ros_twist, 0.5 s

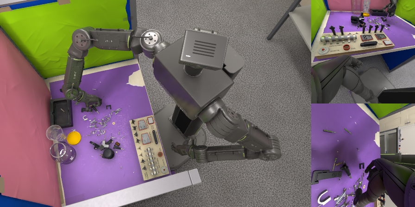R 391 -306 58, 20 53 -82, -97 -1 -24, 30, tips 12 10 91, 13 68 91, 5 36 62, -9 34 55, -18 33 50. L 121 126 41, -48 -49 -73, -88 30 38, 81, tips 13 10 103, 18 -89 104, 3 -90 105, -11 -90 102, -24 -88 86. Base. Camera 457 249 1385, -25 -26 -93, -79 61 4

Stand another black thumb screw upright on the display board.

right_twist: {linear: {x: -0.005, y: -0.026, z: -0.005}, angular: {x: -0.08, y: 0.02, z: 0.06}}
right_gripper: {position: 0.030}
right_thumb: {thumb_x: 0.000, thumb_y: 0.000, thumb_z: 0.000}
right_index: {index_x: 0.000, index_y: 0.000, index_z: 0.000}
right_middle: {middle_x: 0.000, middle_y: 0.000, middle_z: 0.000}
right_ring: {ring_x: 0.000, ring_y: 0.000, ring_z: 0.000}
right_little: {little_x: 0.000, little_y: 0.000, little_z: 0.000}
left_twist: {linear: {x: 0.000, y: 0.000, z: 0.000}, angular: {x: 0.00, y: 0.00, z: 0.00}}
left_gripper: {position: 0.081}
left_thumb: {thumb_x: 0.000, thumb_y: 0.000, thumb_z: 0.000}
left_index: {index_x: 0.000, index_y: 0.000, index_z: 0.000}
left_middle: {middle_x: 0.000, middle_y: 0.000, middle_z: 0.000}
left_ring: {ring_x: 0.000, ring_y: 0.000, ring_z: 0.000}
left_little: {little_x: 0.000, little_y: 0.000, little_z: 0.000}
cmd_vel: {linear: {x: 0.000, y: 0.000}, angular: {z: 0.000}}
